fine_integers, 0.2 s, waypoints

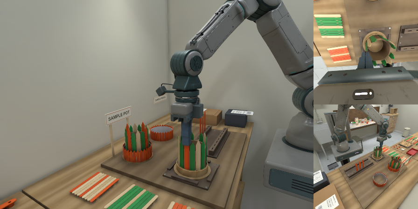R 358 357 141, 1 0 -100, 12 -99 0, 1. Camera 110 801 363, 61 -76 -21, -78 -62 -4
35808,35712,14071,-31348,-1921,-91,89

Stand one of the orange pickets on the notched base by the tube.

35811,35723,14036,-31340,-1925,-95,1789
